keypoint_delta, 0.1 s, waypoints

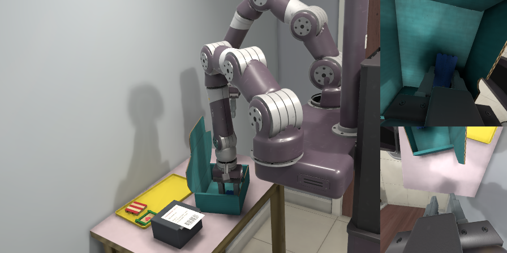R 86 545 1360, -1 100 1, -96 -1 30, 30. L 50 756 1107, 0 100 0, 95 0 -30, 40. Base. Camera 777, -5 39 92, 99 12 0

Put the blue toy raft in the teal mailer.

R500500500500500499500500499 L500503500509499497490499503 B501500500
